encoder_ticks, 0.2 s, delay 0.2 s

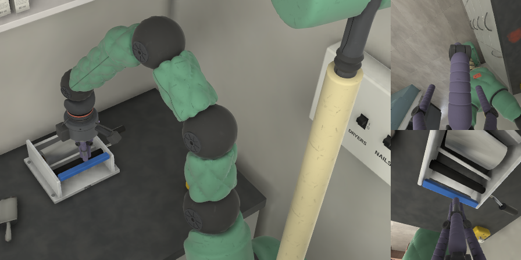R joints 77 -9 29 102 -8 38 -44, 114 -603 117, -1 0 -100, -47 -88 1, 2. L joints -31 24 10 82 -18 76 37, 495 -13 337, 0 0 -100, 0 -100 0, 102. Torso joints 278. Camera 565 419 1334, -44 -55 -71, -82 57 6
2928,1947,2382,3207,1960,2483,1551,2,1699,2316,2162,2983,1846,2907,2468,102,278

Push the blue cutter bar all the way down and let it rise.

2925,1978,2405,3201,1959,2434,1559,0,1699,2316,2162,2983,1846,2907,2467,102,278
